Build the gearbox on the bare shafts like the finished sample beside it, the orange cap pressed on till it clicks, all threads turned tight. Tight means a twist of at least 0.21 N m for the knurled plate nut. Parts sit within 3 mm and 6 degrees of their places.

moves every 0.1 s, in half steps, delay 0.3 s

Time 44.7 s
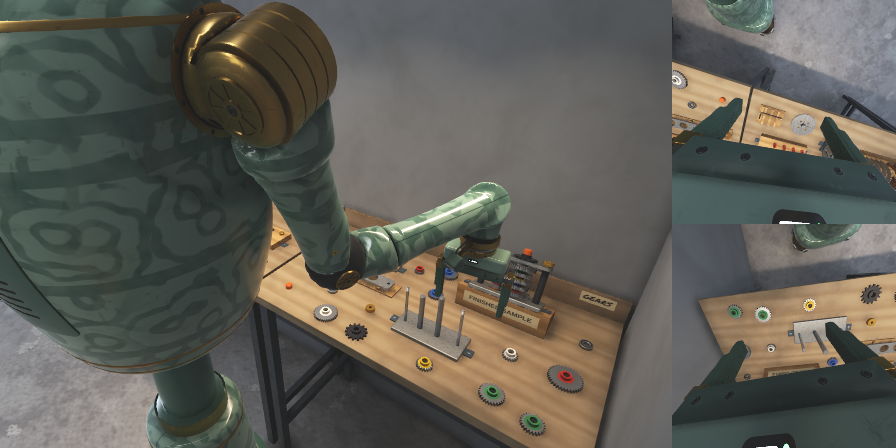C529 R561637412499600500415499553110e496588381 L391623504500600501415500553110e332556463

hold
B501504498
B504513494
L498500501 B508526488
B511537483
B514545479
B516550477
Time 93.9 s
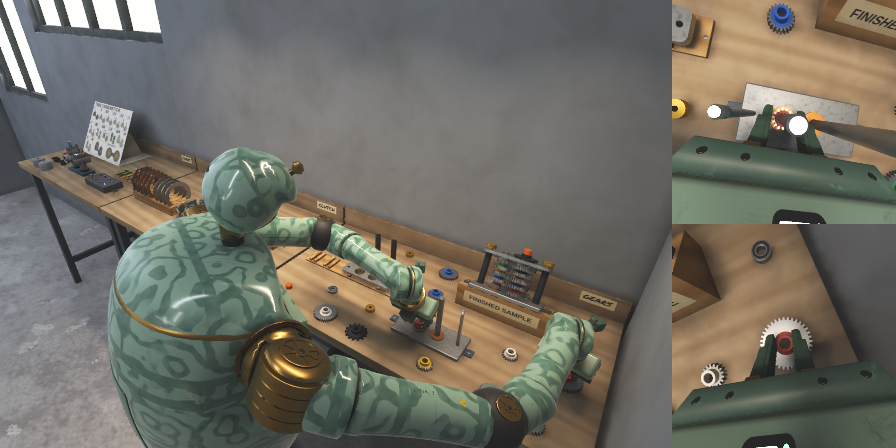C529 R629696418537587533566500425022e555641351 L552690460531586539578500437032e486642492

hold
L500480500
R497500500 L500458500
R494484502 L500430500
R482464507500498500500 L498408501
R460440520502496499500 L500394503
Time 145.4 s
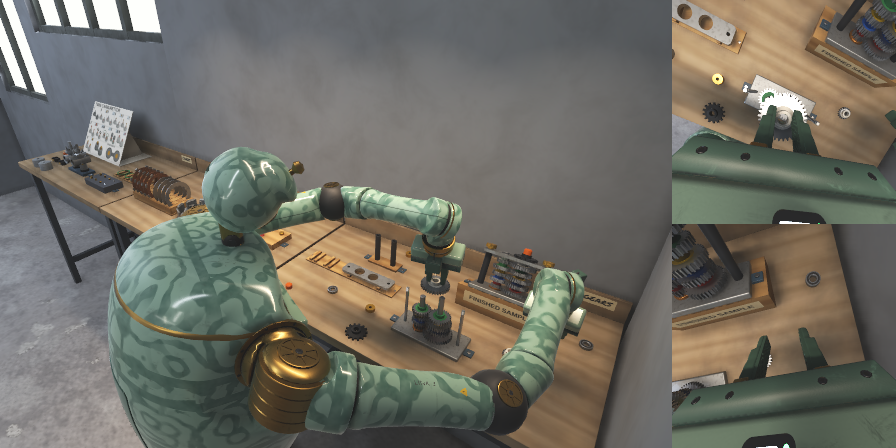C529 R620676432531586539578500438041e556636356 L556652453514594531590501457022e494613482

hold
L499498498
hold
L500504500
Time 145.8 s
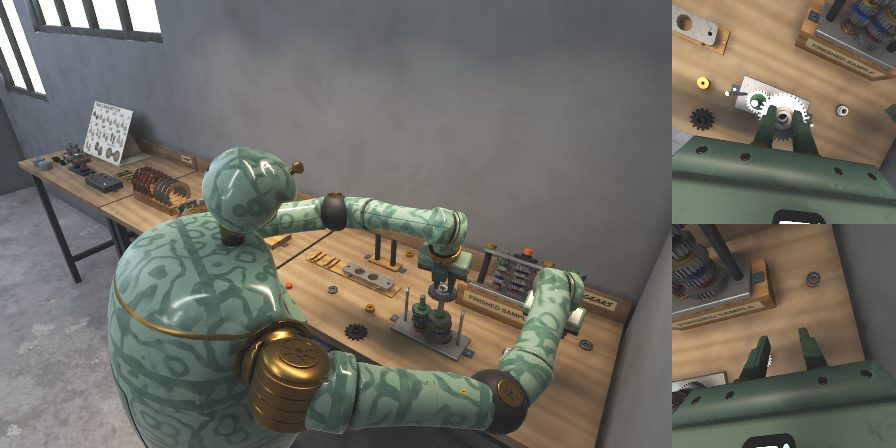C529 R620675432531586539578500438041e556636356 L561657452517594530588500452022e496619479

L500512500
L499522498
L499530498
L499540498
L499548498
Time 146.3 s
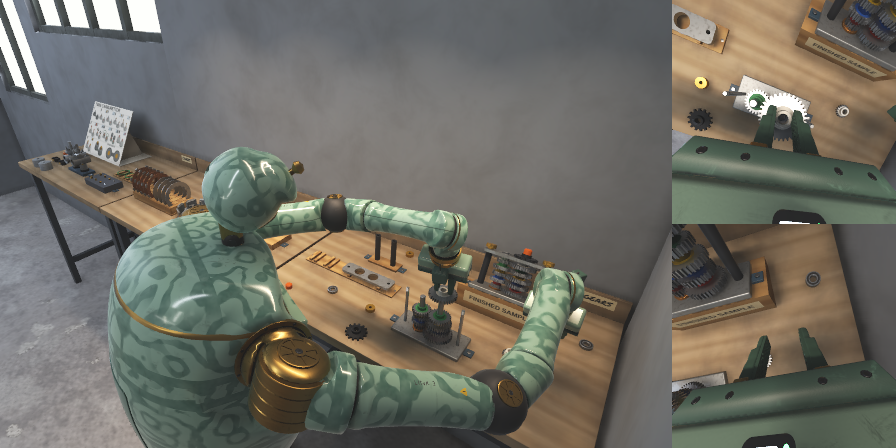C529 R620675432531586539578500438041e556636356 L562659452517594530588500452022e496620479

L499546498
L499534498
L499520498500500500510
L499508498500500500509
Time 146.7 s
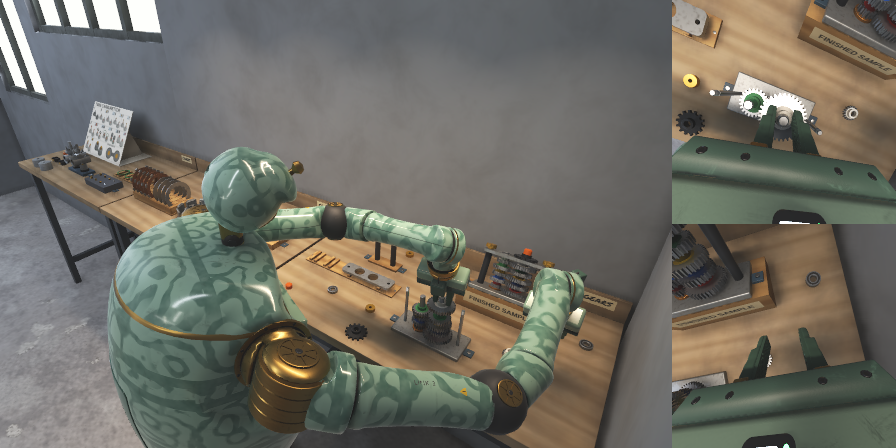C529 R620675432531586539578500438041e556636356 L562667452516594530588500452022e495625479

hold
hold
hold
hold
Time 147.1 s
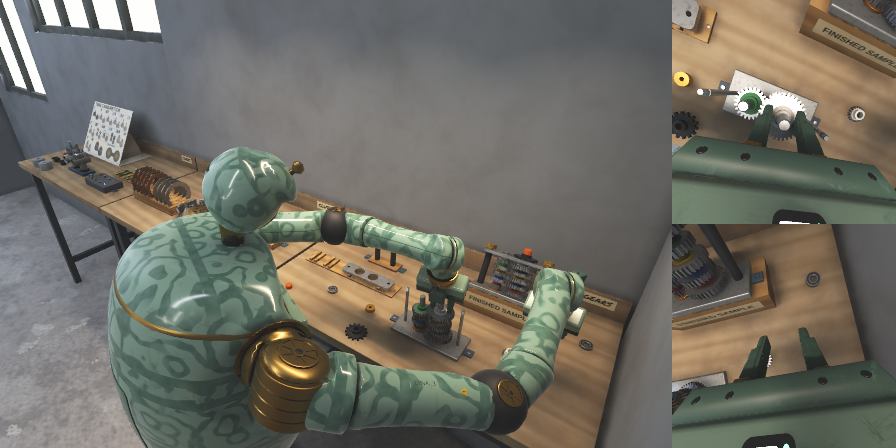C529 R620675432531586539578500438041e556636356 L562672452516594530588500452031e495629478

R487502503 L498480501
R472508507 L498458501
R453516512 L498432504500502500500
R440522515 L496422514500504500500
R437530515 L488442551502512499500e485482545
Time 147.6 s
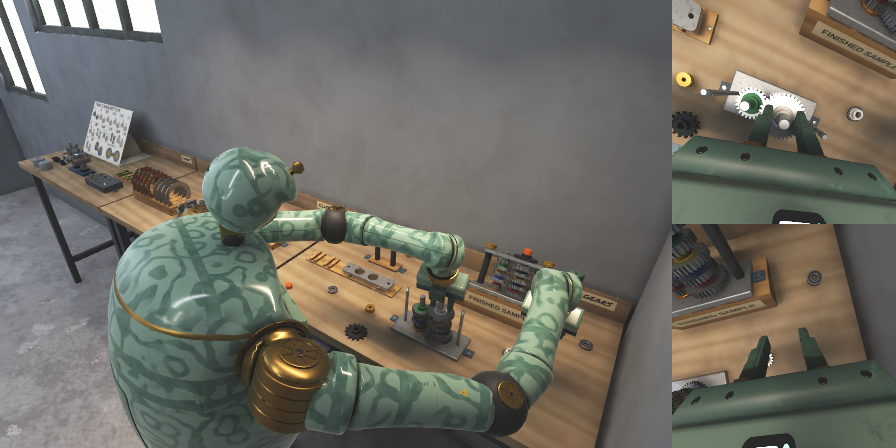C529 R618676432531586539578500438041e556637355 L562670452517594530588500452031e495628479

R443534515 L478472587505520496505
R463532512 L475494608506526498500
R479526506 L475500608506526498500
L474502604505526496500
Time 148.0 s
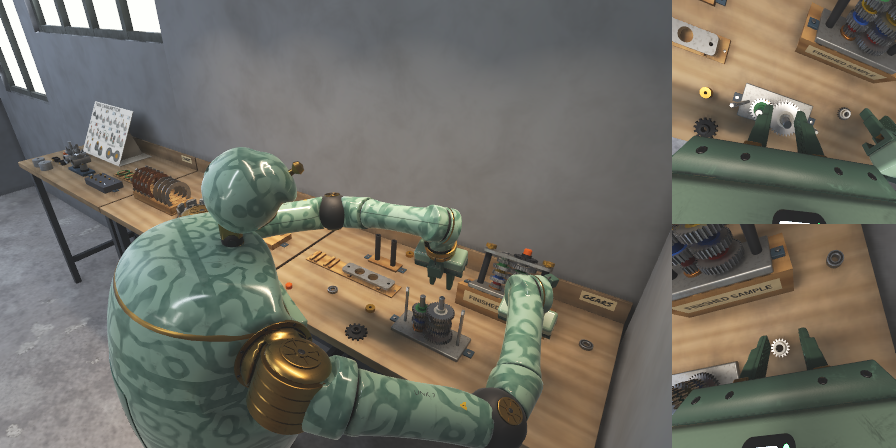C529 R607681435531586539578500438041e555641351 L560657459519593530585500447033e494621483

R497504500 L474502604505526496500
L475502605505526496500
L475502605505526496500
L474502604505526493500
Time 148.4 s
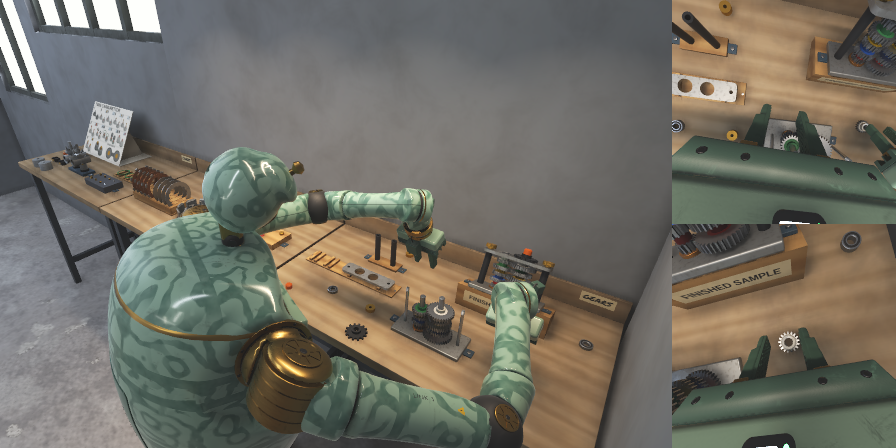C529 R603686436531586539578500438041e554644350 L555657482528592529572500431036e483627502

L474502604505526493500e433536544
L473504607503526495500
L475508603503526495500
L476510597503526495500
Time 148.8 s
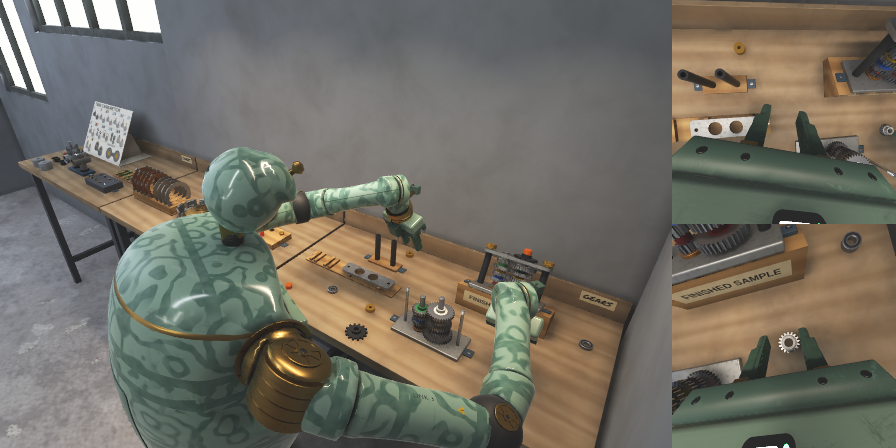C529 R603686437531586539578500438041e554644350 L550657504537589526558499419036e469634515

L477514589503522495500
L484520562503516495500
L491522536503510497500
L496514514
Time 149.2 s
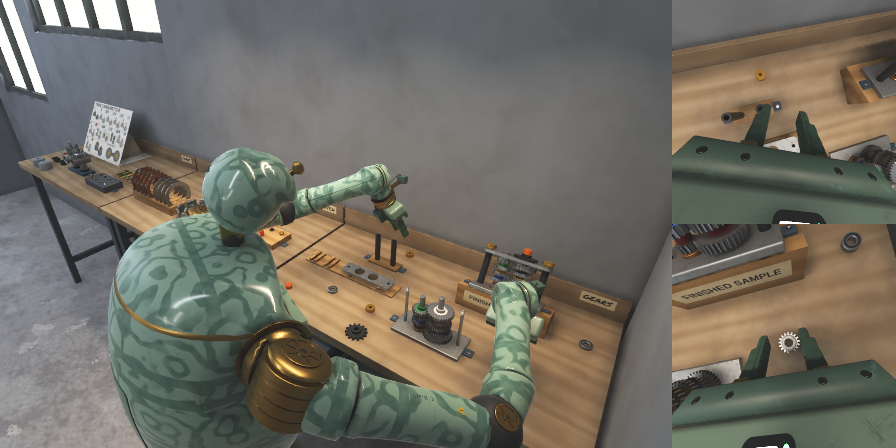C529 R603686437531586540578500438041e554644350 L546659523543588520544499410036e456639522

hold
hold
hold
hold
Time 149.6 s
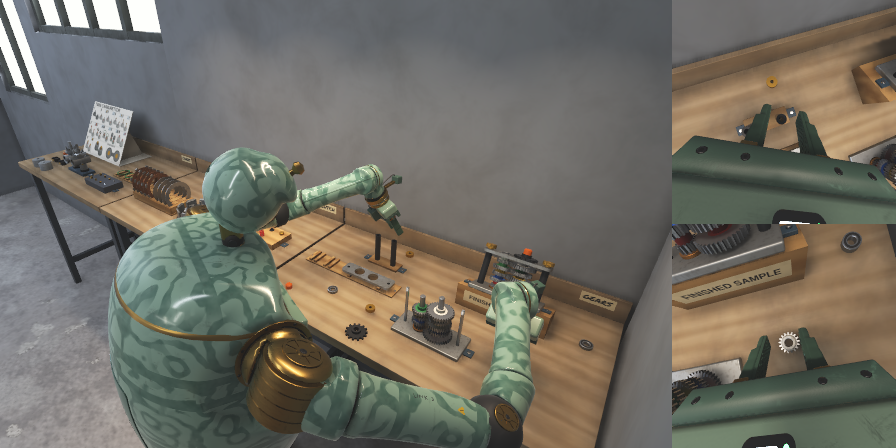C529 R603686437531586539578500438041e554644350 L544663533547587518536500407036e450642524

hold
L500498497
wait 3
R500514497
R500528497
R500538497
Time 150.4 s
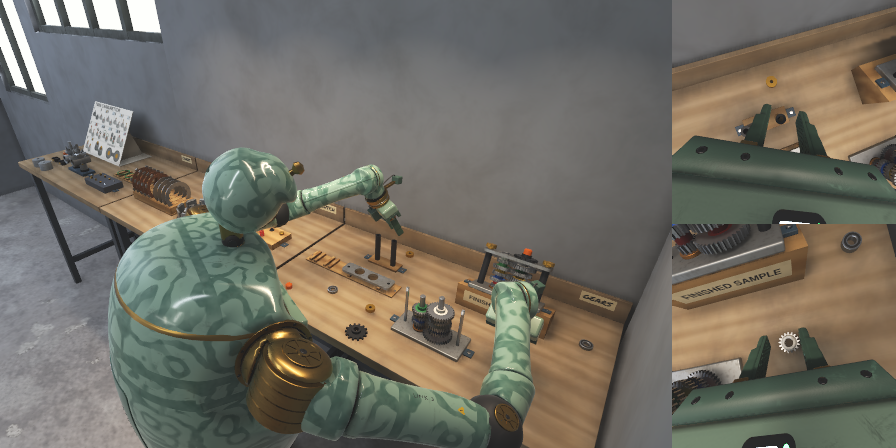C529 R603686437531586539578500438041e554644350 L544663533546587518536500407036e450642524

R499538498
R499534498
R499520498
R499510498
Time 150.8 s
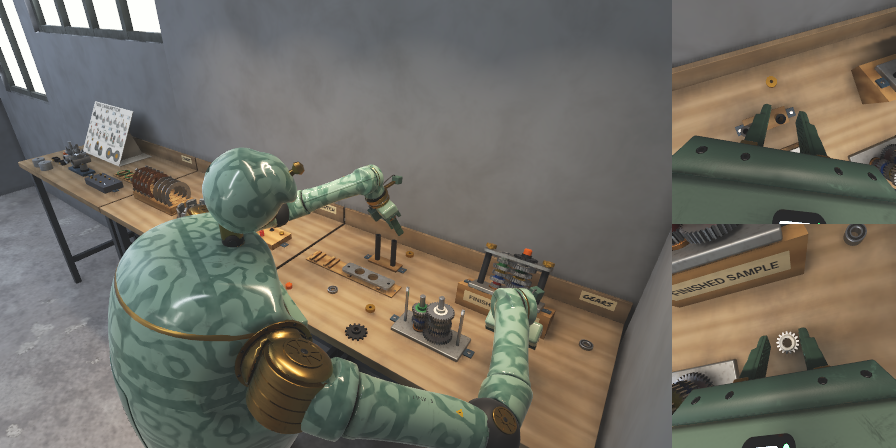C529 R603690436531587539578500438041e553647350 L544663533546587518536500407036e450642524

hold
hold
R500498500500500500460
hold
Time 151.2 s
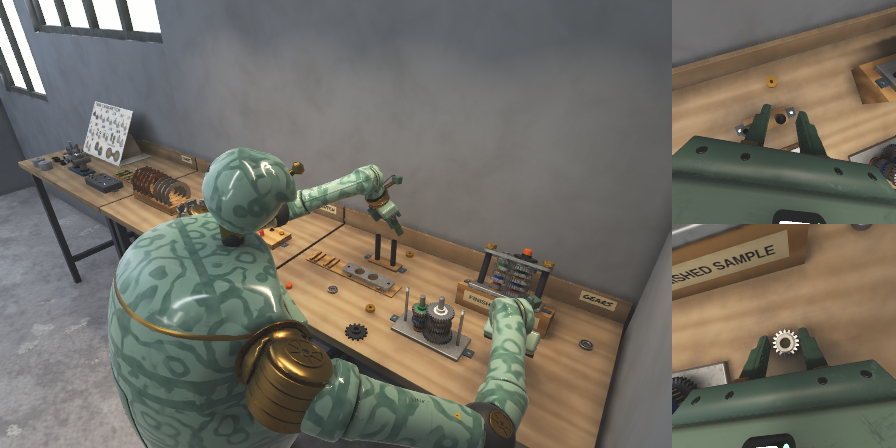C529 R603696436531587539578500438041e552649350 L544663533546587518536500407036e450642524

hold
hold
R499496498
R499480498
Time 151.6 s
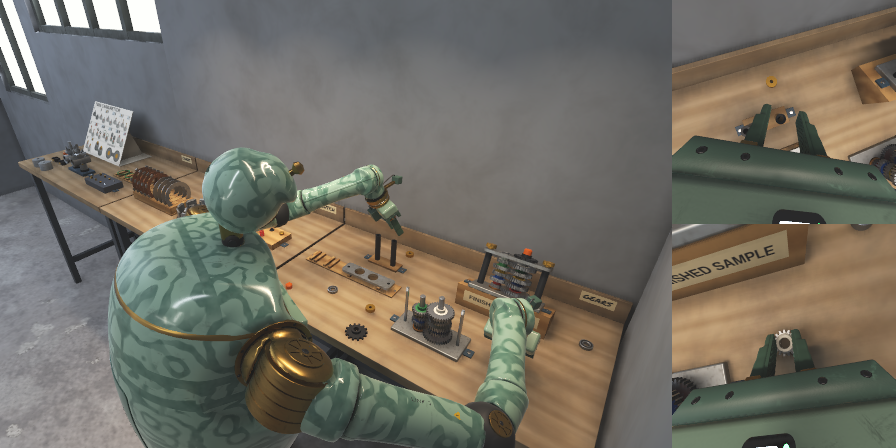C529 R603696436531587539578500438021e552649351 L544663533546587518536500407036e450642524

R498456501
R497428503
R492406506
R483394514
R473394524
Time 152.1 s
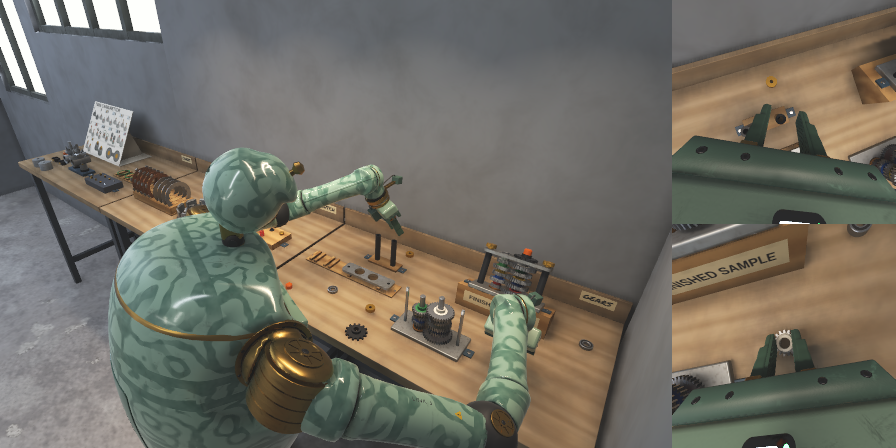C529 R603694436531586539578500438021e553647350 L544663533546587518536500407036e450642524

R459410541
R444428558
R426450565
R413464561500498500500
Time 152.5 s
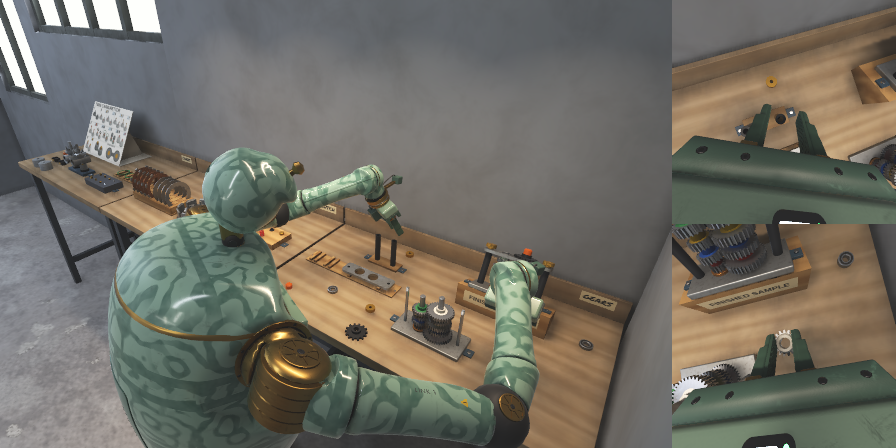C529 R600672439531586539578500438021e556638352 L544663533546587518536500407036e450642524

R403470548
R395472536500498500500
R391476524
R392486516
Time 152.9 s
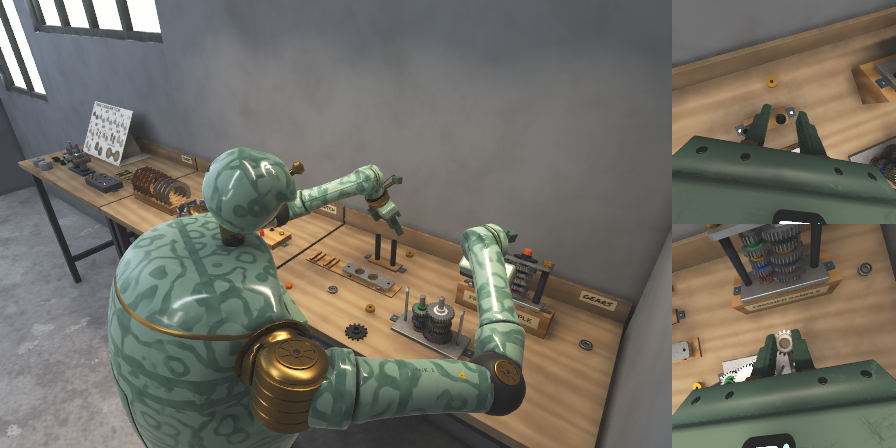C529 R586660452531587539579500438021e556632361 L544663533546587518536500407036e450642524

R399506509
R414526508
R447538504
R476538502
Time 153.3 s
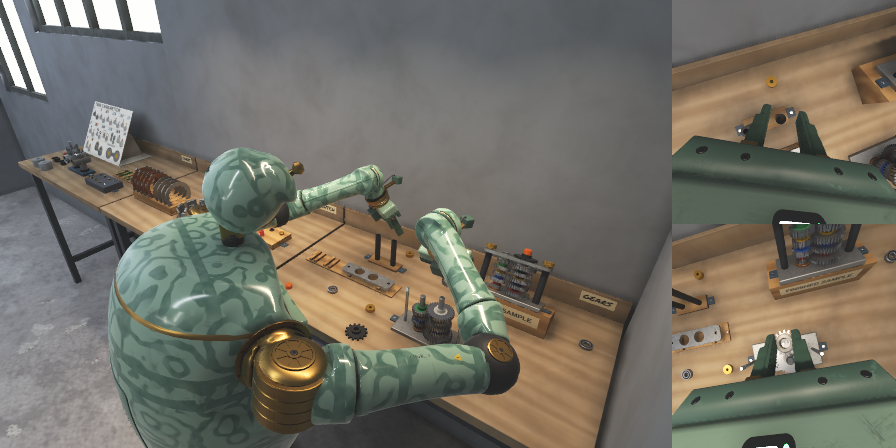C529 R566656458531586540579500439021e556628367 L544663533546587518536500407036e450642524

R494524499501498502500
R499508498500498500500
hold
hold
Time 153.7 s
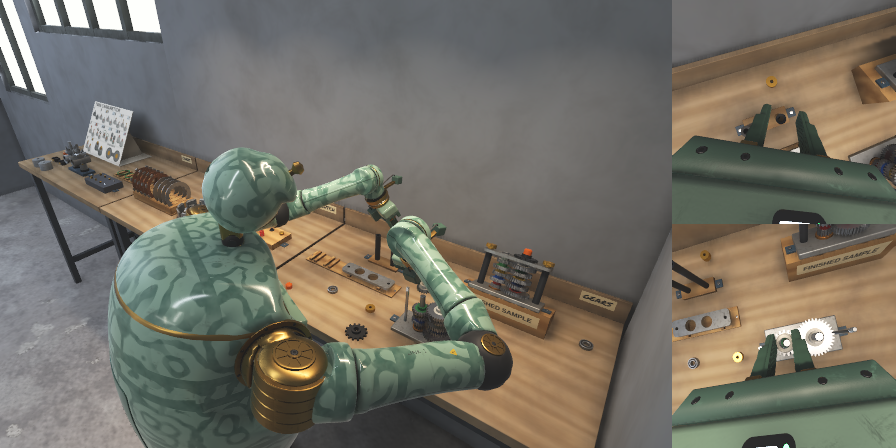C529 R551661460531587539579500439021e555631370 L544663533546587518536500407036e450642524

R500510500 L499518498
R500522500 L497536497
R500534500 L497546500
R499536498 L497546500
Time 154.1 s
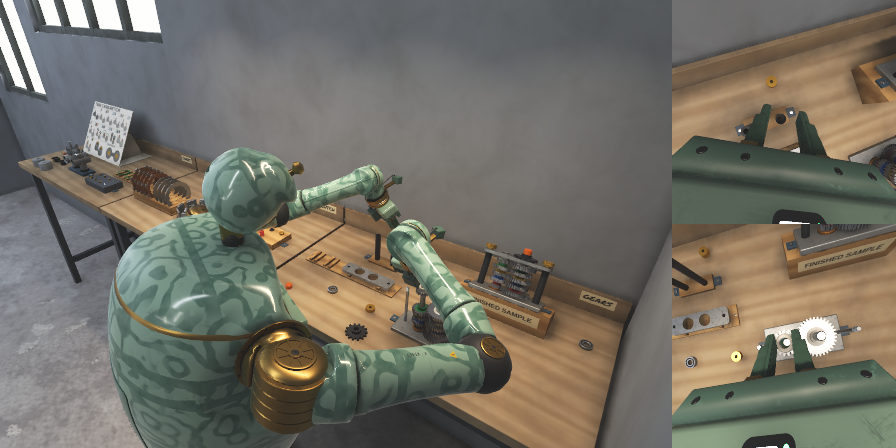C529 R551663459530587540580500439021e555632370 L544663533546587518536500407036e450642524

R499536498 L499538498
R499528498 L499526498
R499516498 L499512498
hold
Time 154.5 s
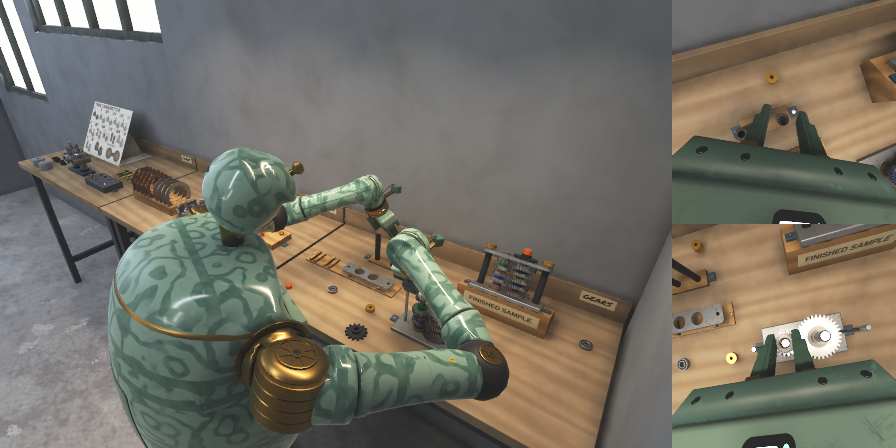C529 R551669460530587540580500439021e554636369 L543671533546587518536500407036e449646523

hold
R500498500500500500510 L499498498500500500464
hold
R497498500
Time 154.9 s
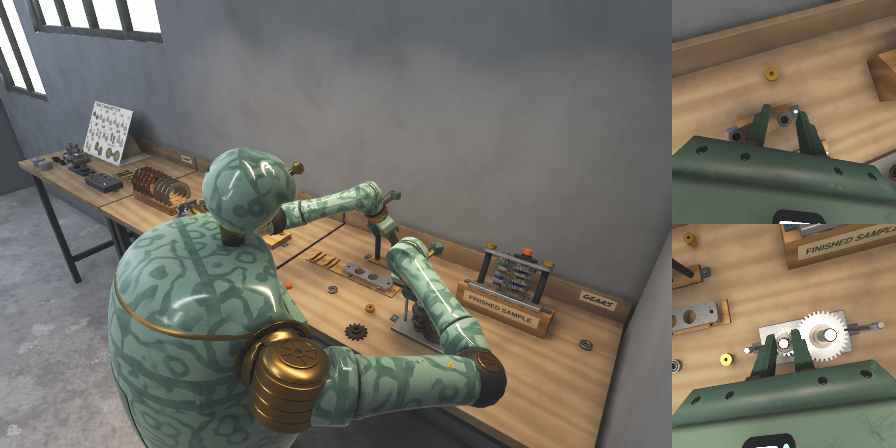C529 R551674459530587540580500439021e553638369 L543676533546587518536500407036e448648523

L500498500
hold
hold
hold
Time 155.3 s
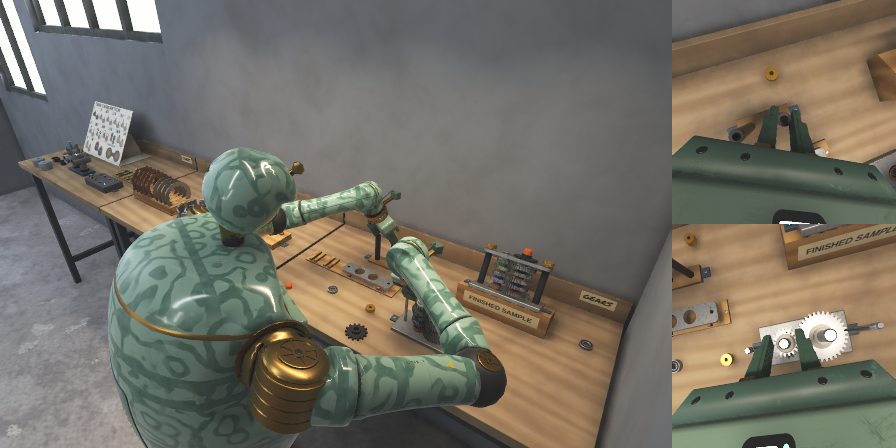C529 R551674459530587540579500439031e553638369 L543676532546587518536500407017e448648523

R500478500 L499478498
R502456499500502500500 L499454498
R509430492498510501500 L501428494
R520416484495524504535 L502414483
R549430468492554512500 L505422449
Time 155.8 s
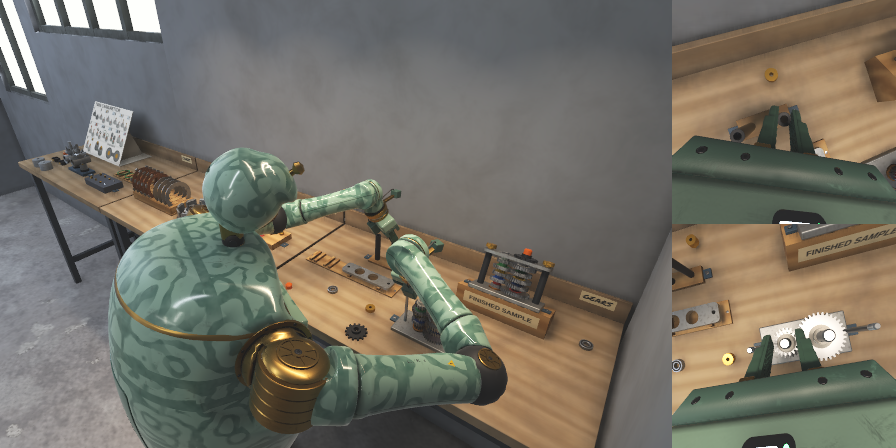C529 R551673460530587540580500439031e553637369 L543674532546587518536500407017e448647523

R573454451487582519500 L509440416
R586470441488596523500 L514456396
R586474441492600525500 L513464389
R581480444496598527500 L512470387
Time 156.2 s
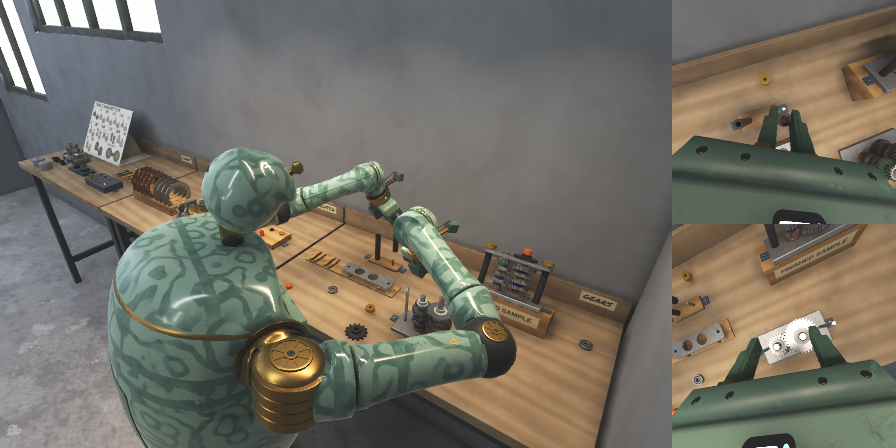C529 R558657455534590526559501419066e555624371 L544657525547587518536500407017e452640524

R578482447500598526500 L512470387
R578484450505598525500 L513472389
R579486451509598524500 L512472387e558472463
R577492455515594521500 L513472386
